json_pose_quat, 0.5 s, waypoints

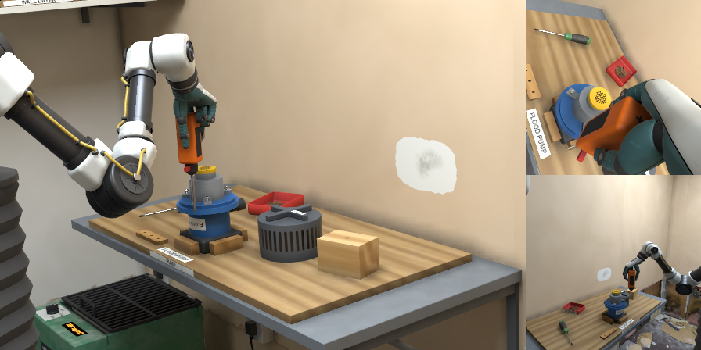R 478 -308 287, -3 2 -100, 98 17 -3, 35, tips 17 21 124, 23 71 125, 6 71 125, -10 43 56, -22 42 51. Base. Camera -1112 -1277 640, 87 44 -23, 43 -90 -7
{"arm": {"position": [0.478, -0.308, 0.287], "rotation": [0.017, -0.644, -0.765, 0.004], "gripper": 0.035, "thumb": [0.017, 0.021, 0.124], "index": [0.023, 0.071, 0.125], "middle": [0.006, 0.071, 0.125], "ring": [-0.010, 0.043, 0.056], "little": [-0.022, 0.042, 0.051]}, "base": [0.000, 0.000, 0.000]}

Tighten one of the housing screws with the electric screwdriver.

{"arm": {"position": [0.522, -0.314, 0.327], "rotation": [0.011, -0.644, -0.765, -0.007], "gripper": 0.021, "thumb": [0.019, 0.063, 0.107], "index": [0.022, 0.049, 0.118], "middle": [0.005, 0.050, 0.117], "ring": [-0.011, 0.042, 0.056]}}
